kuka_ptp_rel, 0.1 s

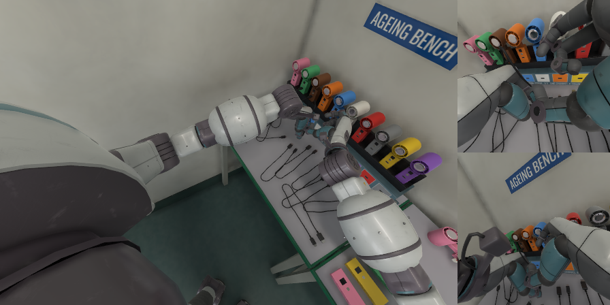R joints 36 27 -50 106 -20 -44 118, 728 40 198, 53 69 -48, 84 -47 26, 32, tips 24 22 137, 24 95 138, 9 54 93. L joints 42 28 -40 96 29 -69 45, 729 78 96, -4 -25 -97, -100 0 4, 0, tips 21 -45 152, 25 -68 155, 9 -56 78. Torso joints 555. Base. Camera 107 38 744, 48 31 -82, 54 -84 0

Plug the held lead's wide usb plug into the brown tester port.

R: PTP_REL {A1 4.18, A2 0.59, A3 -3.26, A4 -3.25, A5 8.58, A6 3.53, A7 -6.15}
R: GRIP(32.2)
L: PTP_REL {A1 2.20, A2 0.95, A3 -2.34, A4 0.28, A5 0.98, A6 -0.98, A7 -5.81}
